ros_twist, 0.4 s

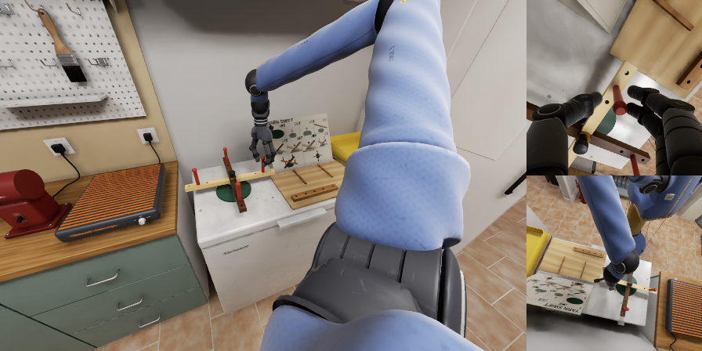R 618 -637 145, -5 2 -100, -100 2 5, 37, tips 0 -30 177, 15 30 178, -15 29 178. Base. Head -49 35. Camera 113 -75 589, 54 -61 -58, -75 -66 0

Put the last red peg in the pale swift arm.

twist: {linear: {x: -0.018, y: -0.004, z: 0.143}, angular: {x: -0.05, y: -0.05, z: 0.00}}
gripper: {position: 0.047}
thumb: {thumb_x: 0.000, thumb_y: -0.011, thumb_z: 0.000}
index: {index_x: 0.000, index_y: 0.010, index_z: 0.000}
middle: {middle_x: 0.000, middle_y: 0.010, middle_z: 0.000}
cmd_vel: {linear: {x: 0.000, y: 0.000}, angular: {z: 0.000}}
head: {pan: 0.00, tilt: 0.00}
